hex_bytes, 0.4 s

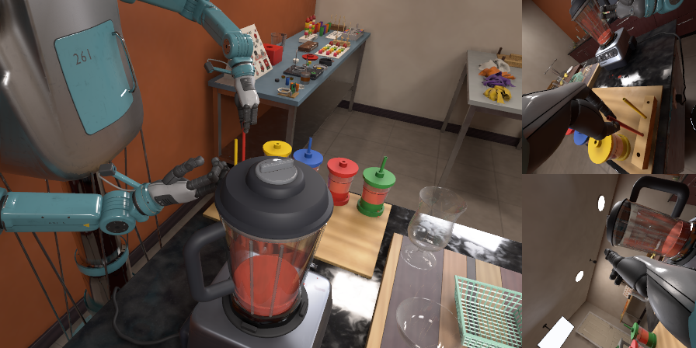R -78 353 589, 58 -51 64, 70 -8 -71, 0, tips 65 95 80, 23 80 105, 5 84 111. L -20 457 906, 0 100 0, -42 0 91, 0, tips 15 -35 124, 16 -53 126, 7 -44 65. Base. Camera 651, 3 56 83, 100 -5 0

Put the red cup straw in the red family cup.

800800800800800800FFF8008008008008008008008008007717AA3CC836813770FFC800800800800800800800800800800800800
